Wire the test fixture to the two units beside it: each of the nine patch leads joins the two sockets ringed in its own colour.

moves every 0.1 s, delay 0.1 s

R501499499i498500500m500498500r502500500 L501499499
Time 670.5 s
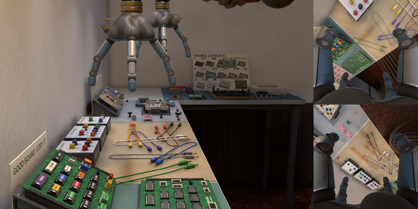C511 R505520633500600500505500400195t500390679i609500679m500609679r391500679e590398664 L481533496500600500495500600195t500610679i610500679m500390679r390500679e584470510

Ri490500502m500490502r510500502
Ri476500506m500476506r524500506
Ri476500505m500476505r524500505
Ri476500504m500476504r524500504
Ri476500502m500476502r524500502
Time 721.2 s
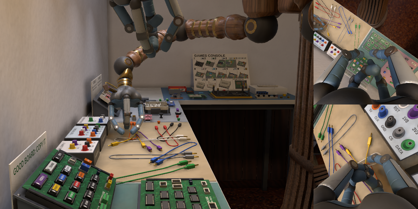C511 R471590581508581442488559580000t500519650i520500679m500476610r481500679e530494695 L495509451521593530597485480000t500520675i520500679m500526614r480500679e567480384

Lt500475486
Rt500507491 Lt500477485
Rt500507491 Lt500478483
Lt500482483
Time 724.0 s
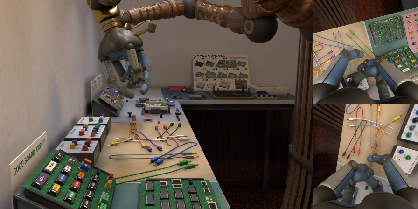C511 R479550623524595478416532543000t500520649i520500679m500476610r481500679e544467701 L483542502535590475541461418000t500481649i520500679m500523612r480500679e517462431

R507473525501483505500t500506494 L495520532496518502500t500493493e476511541
R507473525501483505500 L495520531495518502500e478510544
R507474525501483506500t500507493 L495519531495517502500t500493494e483499546
R507474525500483506500t500507491 L495518532496517502500e486494548
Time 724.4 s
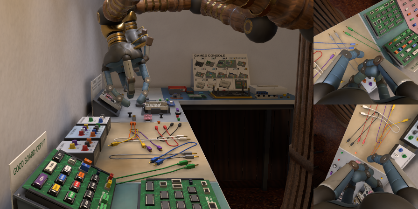C511 R482537637519597486404522517000t500519650i520500679m500477610r481500679e555461705 L479552518524588458515454412000t500482651i520500679m500524611r480500679e505465455

R508473526499483505500 L496517532496518503500e488499545
R508474526499483505500t500507491 L496518531496518503500t500492491
R507474526499483505500e519498507 L496519530496518503500t500493490
R506474525499483505500e518498506 L496518530497518504500
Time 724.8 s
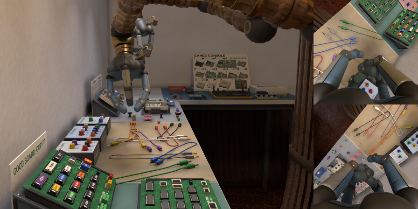C511 R485526649514598489401513490000t500520649i520500679m500477610r481500679e566459709 L477560532508585448493448415000t500481650i520500679m500523612r480500679e500467474

R507474525498483505500t500506493e519501507 L496517530497518504500
R507474525498483505500t500506494 L497517530497518504500
R507474526498483505500t500506494 L497517530497518504500t500493493
R506477524497485504500 L496518529497518504500e498511535
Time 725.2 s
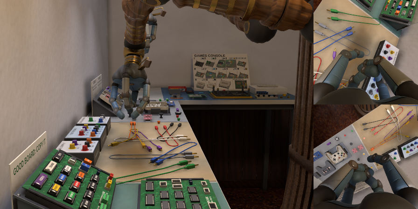C511 R487516660509599488406505467000t500519651i520500679m500476609r481500679e573459711 L474567544491582444475444421000t500481649i520500679m500524611r480500679e498470486

R505481519497487503500 L496518529497518504500t500493494e500509534
R504487512499491502500t500507491 L497519529498518505500e501510532
Rt500507490 L497520528498518505500e502510531
Rt500507491 L496522527499517504500t500492491
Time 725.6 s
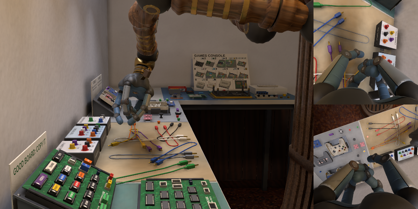C511 R488509668507599486412500452000t500520649i520500679m500477610r481500679e579461713 L471577559469578445457437435000t500481651i520500679m500523612r480500679e498475504

R501499498 L496523527499517504500t500493490
L497524523499515504500
Rt500506493 L499523516500511504500e500522512
Rt500506494 L499517509501507502500e499518505
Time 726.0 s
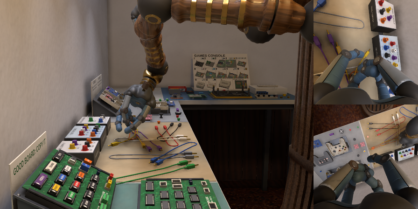C511 R488509668507599487412500452000t500520649i520500679m500476609r481500679e578461713 L469587570453574452447433447000t500481649i520500679m500523611r480500679e499483513

Rt500506494 L500509502t500493493
Rt500506494 L501503499t500493494
hold
Rt500507491 L501499499500500501500t500493493
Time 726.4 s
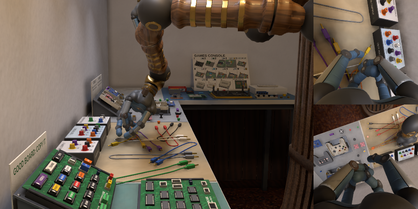C511 R488509667507599487412500452000t500519650i520500679m500477610r481500679e578461713 L468590571452575454446433448000t500482652i520500679m500524611r480500679e499485513

hold
Rt500507491 Lt500493491
Lt500493490
Rt500506493 L501499498
R501498497 L501499497
